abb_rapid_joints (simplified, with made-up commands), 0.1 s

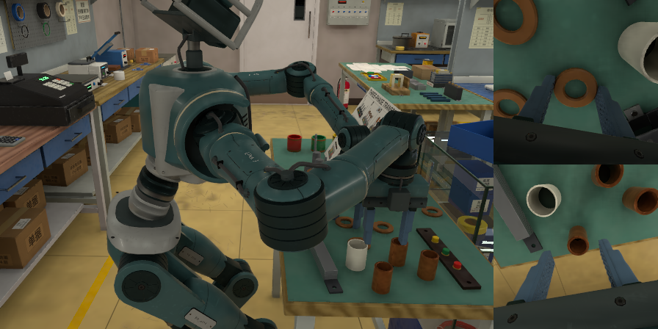R joints 115 88 -106 124 -84 97 -39, 329 -379 108, 0 0 -100, 97 -26 0, 56. L joints 98 -13 -108 79 103 -72 -62, 373 -146 14, -1 -1 -100, -50 87 0, 50. Torso joints 252. Base. Camera -86 -971 525, 22 90 -37, 97 -24 0
T_ROB_R: MoveAbsJ [114.8,88.3,-106.1,124.3,-84.4,97.0,-38.9], v10, fine, tool0;
T_ROB_R: g_MoveTo 55.7;
T_ROB_L: MoveAbsJ [98.3,-12.9,-108.2,78.5,103.0,-71.8,-62.0], v10, fine, tool0;
T_ROB_L: g_MoveTo 50.3;
Set_torso [252.1];
Set_base [0.0,0.0,0.0];

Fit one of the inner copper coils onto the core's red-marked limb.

T_ROB_L: MoveAbsJ [98.8,-12.7,-107.7,78.7,103.3,-72.3,-62.0], v20, fine, tool0;
T_ROB_L: g_MoveTo 45.8;
Set_base [-0.2,0.0,0.0];
